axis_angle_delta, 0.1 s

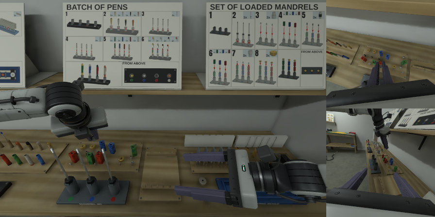R 422 -35 1000, 23 91 -34, 97 -24 0, 100. L 536 288 1011, 49 23 -84, 44 -90 1, 11. Base. Head 4 31. Camera 160 7 1368, 85 6 -52, 7 -100 0

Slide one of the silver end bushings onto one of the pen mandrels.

right position: 0.0 0.0 0.0; rotation: -0.75 0.10 -0.66 0.1
left position: -3.8 2.8 2.9; rotation: -0.01 0.14 -0.99 3.5; gripper: 0.0
base: 0.0 0.0 0.0
